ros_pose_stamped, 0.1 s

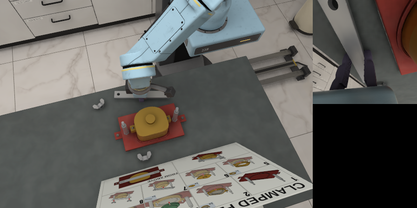R 368 -361 12, 0 0 -100, 96 -28 0, 26. Camera 688 -409 708, -38 12 -92, 27 96 1
pose: {position: {x: 0.3684, y: -0.3607, z: 0.0124}, orientation: {x: -0.799, y: -0.601, z: -0.001, w: 0.001}}
gripper: {position: 0.0256}

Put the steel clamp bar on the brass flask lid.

pose: {position: {x: 0.3692, y: -0.3613, z: 0.0334}, orientation: {x: -0.801, y: -0.599, z: -0.002, w: 0.002}}
gripper: {position: 0.0002}
